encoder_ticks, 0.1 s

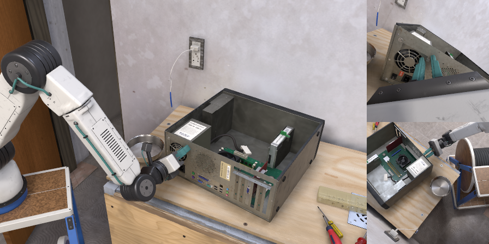R joints 124 32 116 108 79 166, 69 -646 1016, 58 -82 0, -59 -41 69, 16. Camera -808 -350 1725, 80 -27 -54, -31 -95 0
3461,2414,3372,3275,2951,3934,16

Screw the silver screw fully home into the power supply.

3461,2412,3373,3274,2948,3863,22
